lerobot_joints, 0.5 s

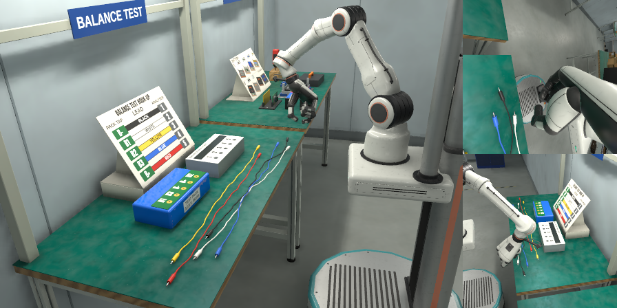R joints 42 31 93 -41 99 73, 405 -332 108, 7 51 -86, -85 -42 -33, 7, tips 25 46 154, 25 87 157, 9 62 106, -14 57 94, -30 56 85. Torso joints 511. Base. Camera 229 1411 756, 26 -87 -42, -96 -26 -5
{"j1.pos": 42.4, "j2.pos": 31.4, "j3.pos": 92.9, "j4.pos": -41.4, "j5.pos": 98.9, "j6.pos": 72.6, "grip.pos": 5, "thumb_x.pos": 24.5, "thumb_y.pos": 46.3, "thumb_z.pos": 154.3, "index_x.pos": 25.2, "index_y.pos": 87.1, "index_z.pos": 156.6, "middle_x.pos": 8.9, "middle_y.pos": 61.7, "middle_z.pos": 105.7, "ring_x.pos": -14.0, "ring_y.pos": 57.3, "ring_z.pos": 93.8, "little_x.pos": -30.0, "little_y.pos": 55.9, "little_z.pos": 84.7, "t1.pos": 510.7, "forward.pos": 0.0, "left.pos": 0.0, "turn_left.pos": 0.0}

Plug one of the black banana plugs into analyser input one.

{"j1.pos": 31.6, "j2.pos": 36.2, "j3.pos": 92.3, "j4.pos": -49.3, "j5.pos": 97.0, "j6.pos": 112.8, "grip.pos": 5, "thumb_x.pos": 24.4, "thumb_y.pos": 46.3, "thumb_z.pos": 154.3, "index_x.pos": 25.1, "index_y.pos": 87.3, "index_z.pos": 156.5, "middle_x.pos": 8.8, "middle_y.pos": 61.9, "middle_z.pos": 106.2, "ring_x.pos": -14.4, "ring_y.pos": 57.6, "ring_z.pos": 93.6, "little_x.pos": -30.2, "little_y.pos": 56.1, "little_z.pos": 84.8, "t1.pos": 510.7, "forward.pos": -0.1, "left.pos": 0.0, "turn_left.pos": 0.0}
